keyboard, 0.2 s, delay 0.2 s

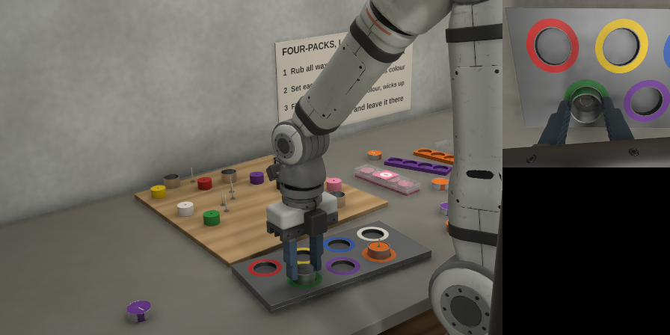R 59 489 835, 0 100 0, 85 0 53, 39. Base. Camera 529, -2 35 94, 100 6 0

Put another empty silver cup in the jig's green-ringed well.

> z9
